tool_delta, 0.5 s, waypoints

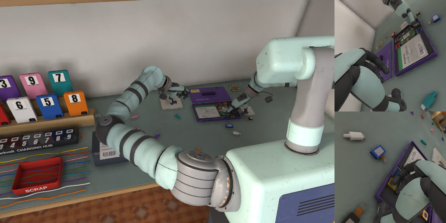R 325 677 799, 10 99 2, -99 11 -13, 22, tips 13 14 91, 14 62 88, 5 36 62. L 65 611 816, 16 98 8, -87 18 -46, 19, tips 14 -17 90, 14 -62 91, 6 -37 62. Base. Camera 683, 1 63 77, 100 -1 0

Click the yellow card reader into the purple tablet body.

R500498506502500500498t500504499i499500503m500500499 L498499501500500500499t500500500i500500500m500500500 B500500500
